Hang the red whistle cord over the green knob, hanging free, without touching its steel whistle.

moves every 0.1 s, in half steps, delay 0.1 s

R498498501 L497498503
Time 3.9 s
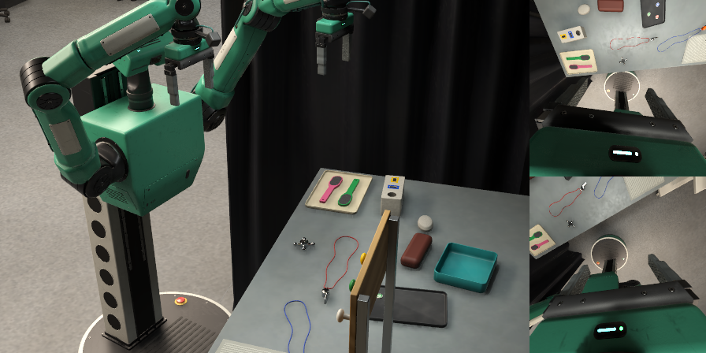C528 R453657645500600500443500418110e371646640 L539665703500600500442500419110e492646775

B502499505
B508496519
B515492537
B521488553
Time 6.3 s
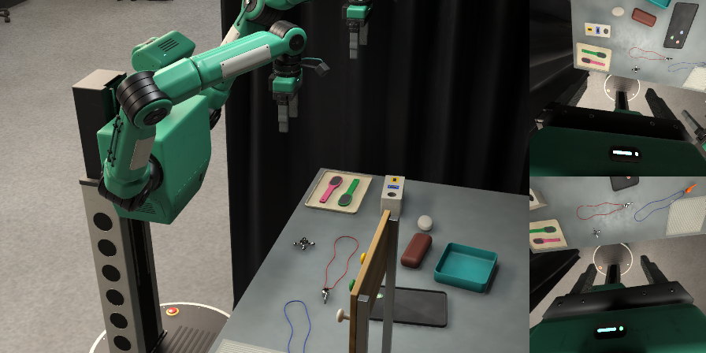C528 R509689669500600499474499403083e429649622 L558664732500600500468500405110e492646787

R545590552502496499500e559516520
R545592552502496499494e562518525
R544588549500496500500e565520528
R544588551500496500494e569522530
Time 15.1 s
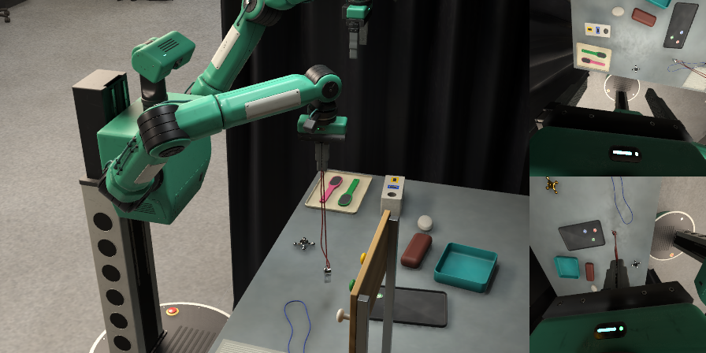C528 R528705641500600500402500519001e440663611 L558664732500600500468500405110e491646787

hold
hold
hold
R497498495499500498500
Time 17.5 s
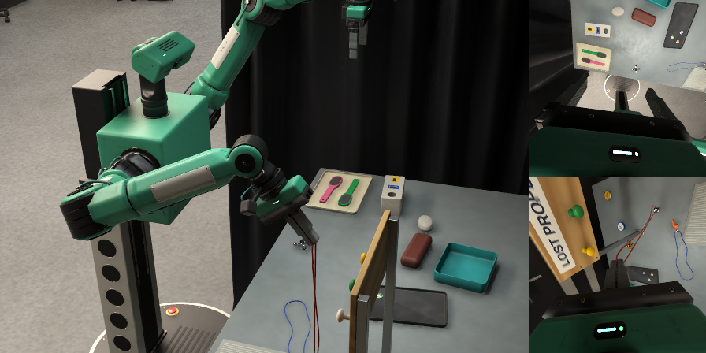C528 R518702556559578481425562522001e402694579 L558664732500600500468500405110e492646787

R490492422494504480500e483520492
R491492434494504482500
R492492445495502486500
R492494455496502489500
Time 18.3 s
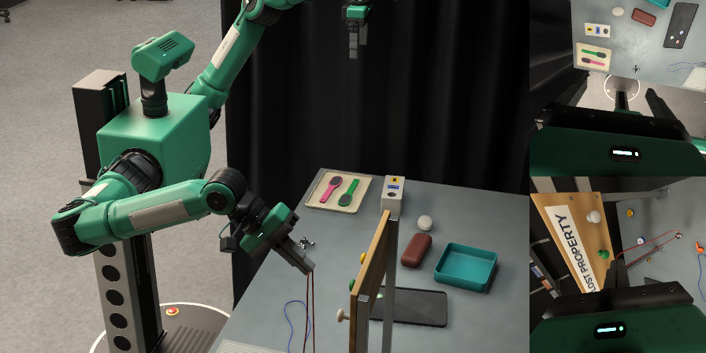C528 R516700532572565475438576521001e396702576 L558664732500600500468500405110e492646787

R498496501
hold
hold
hold
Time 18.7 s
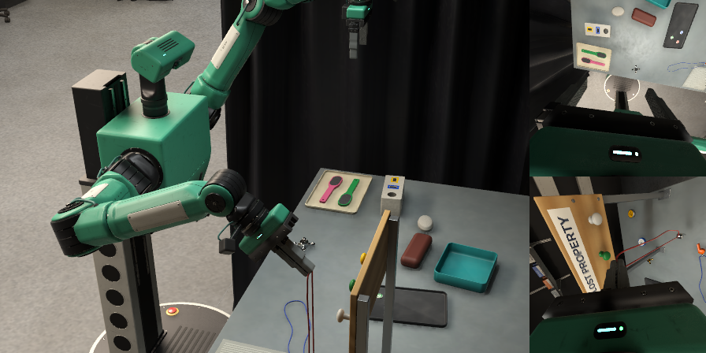C528 R515700531572564475439576521001e396702576 L558664732500600500468500405110e492646787

hold
R499496504
R499494506
hold
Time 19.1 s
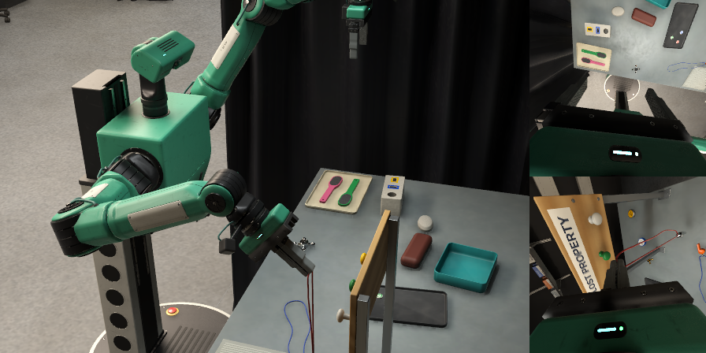C528 R516700532572565475439576521001e396702576 L558664732500600500468500405110e492646787

R499496504
hold
hold
hold
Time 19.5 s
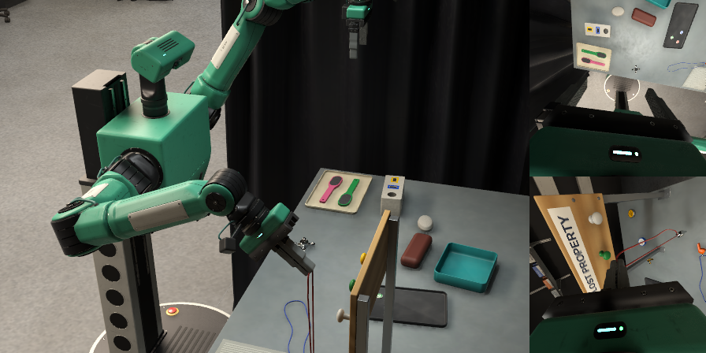C528 R516700532572565475439576521001e396702576 L558664732500600500468500405110e492646787

hold
R507496504
R516496502
R525496500500502500500
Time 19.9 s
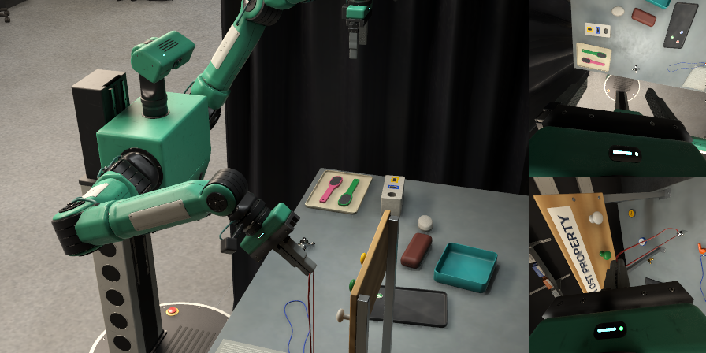C528 R517700532572564475439576521001e397702577 L558664732500600500468500405110e492646787

R529498499
R527498500
R525496500
R530496497
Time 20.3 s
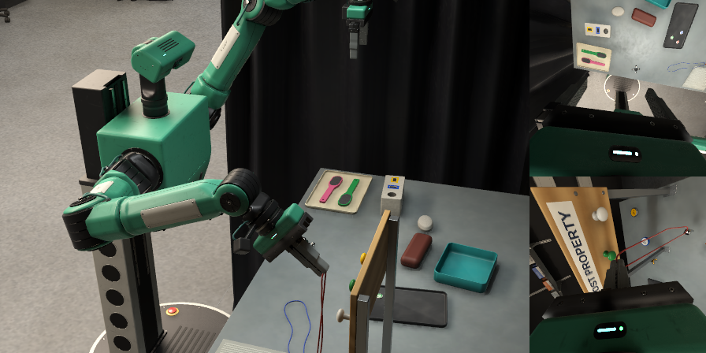C528 R523700531572565475439576521001e402700577 L558664732500600500468500405110e492646787

R538496495
R545498494498502500500e548480513
R545496494
R534494494
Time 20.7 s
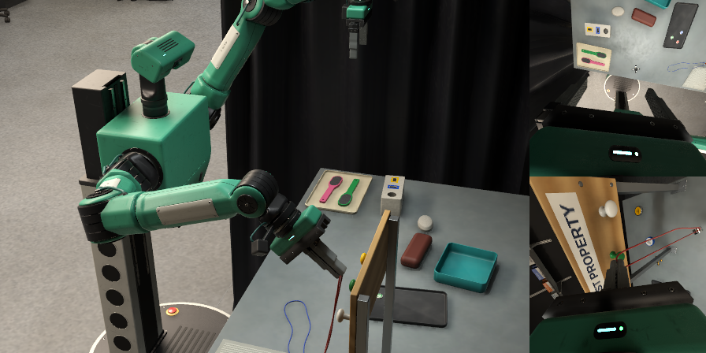C528 R531700529572565474439576522001e410697579 L558664732500600500468500405110e491646787

R524496495
R517496498
R515498497
R515496497
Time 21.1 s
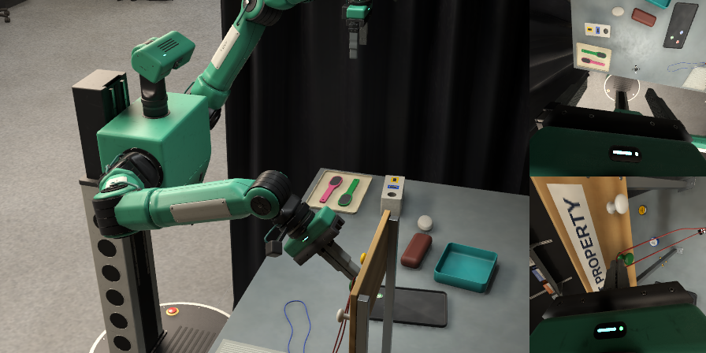C528 R537700528572565474439576522001e417695581 L558664732500600500468500405110e491646787

R511496496
R504496493
R493498484
R487500476
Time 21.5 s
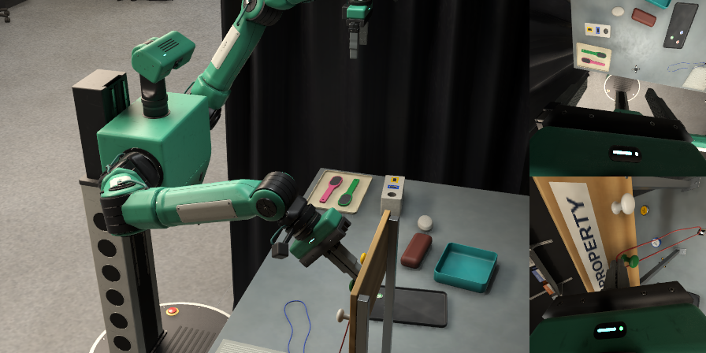C528 R539700526572565474439576522001e421694582 L558664732500600500468500405110e491646787

R486502474
R489510477
R491518484
R494520492
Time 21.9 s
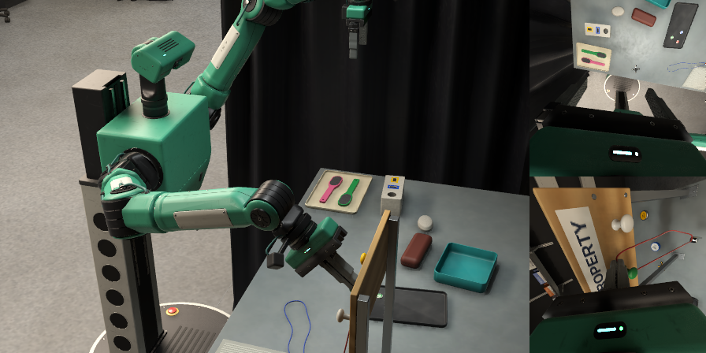C528 R537702520572565474439576522001e422696581 L558664732500600500468500405110e491646787

R496516499
R498508501
hold
hold
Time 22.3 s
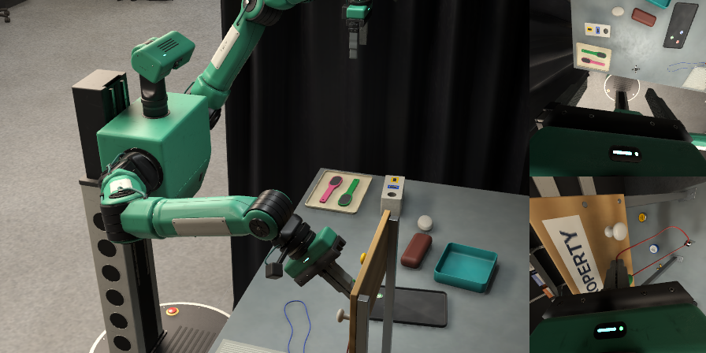C528 R536705519572564474439576522001e421698580 L558664732500600500468500405110e491646787

hold
hold
hold
hold
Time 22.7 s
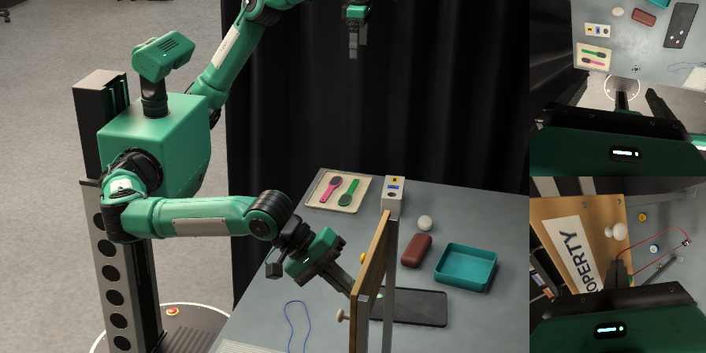C528 R536705519572564474439576522001e421698580 L558664732500600500468500405110e491646787

R499496504500500500517
hold
hold
R501492502
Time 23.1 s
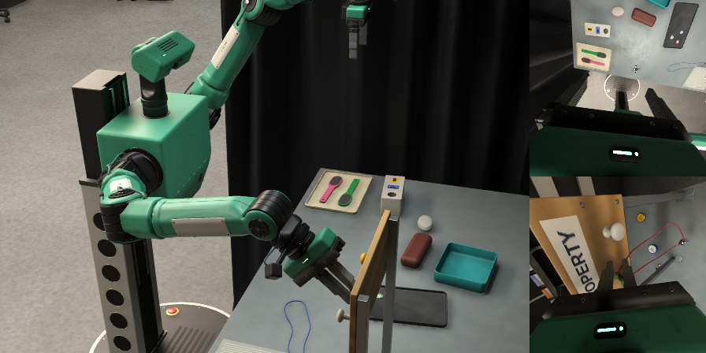C528 R536706519571565474439576522017e421698580 L558664732500600500468500405110e491646787

hold
R494492507
R483486510500500498508
R466478515
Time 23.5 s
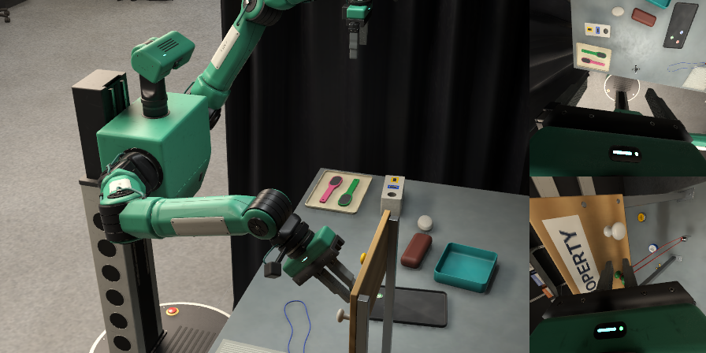C528 R535705519571565474439576522024e420698580 L558664732500600500468500405110e492646787

R455472518500500500513
R439464525e446496494
R425458530500500500512e434498493
R417454532e428506493
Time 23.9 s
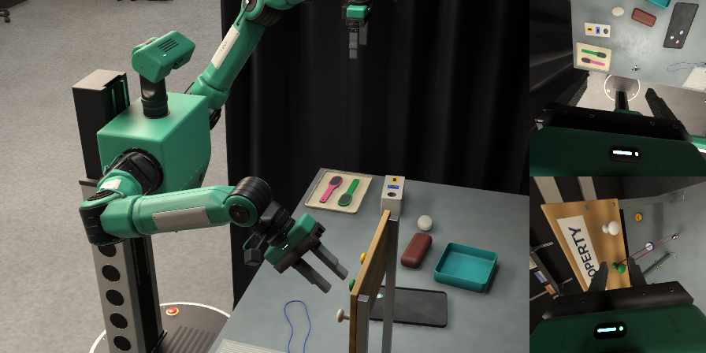C528 R525699523572565474439576522048e411698579 L558664732500600500468500405110e491646787

R419454530500500500505e438510494
R432462527e451510497
R452472522
R474484513
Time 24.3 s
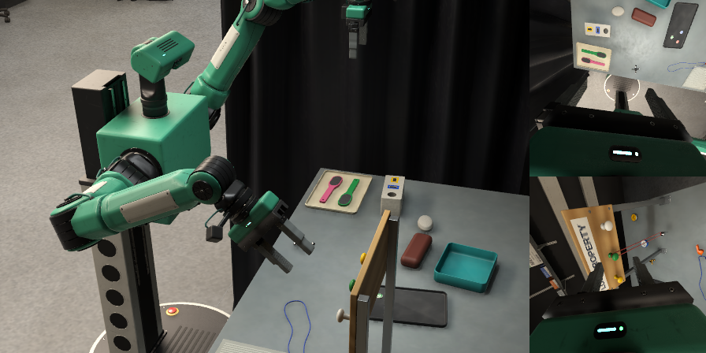C528 R510691528572564473440577522055e396699577 L558664732500600500468500405110e492646787

hold
R497496503
hold
hold
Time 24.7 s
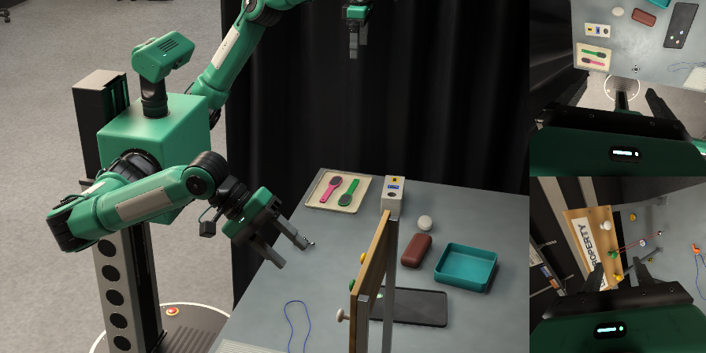C528 R508690529572564474439576522055e394700577 L558664732500600500468500405110e492646787

hold
hold
hold
hold
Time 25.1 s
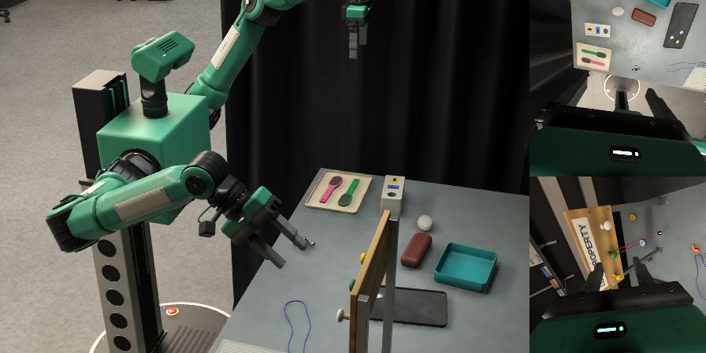C528 R508690529572564474439576522055e394700577 L558664732500600500468500405110e492646787

hold
hold
hold
hold
